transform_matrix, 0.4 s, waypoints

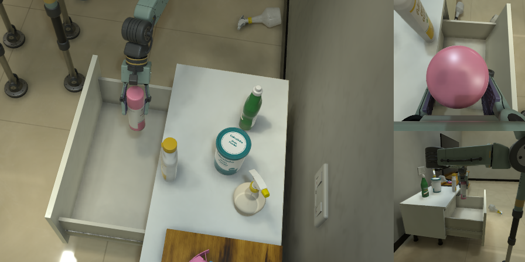R 332 -624 520, -13 -51 -85, -96 26 -1, 53. Camera 276 -1373 1779, 16 45 -88, 98 -21 7
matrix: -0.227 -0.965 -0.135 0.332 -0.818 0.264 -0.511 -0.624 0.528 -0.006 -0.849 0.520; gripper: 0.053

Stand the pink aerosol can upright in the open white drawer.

matrix: -0.393 -0.887 -0.243 0.245 -0.751 0.462 -0.471 -0.614 0.530 -0.003 -0.848 0.397; gripper: 0.044
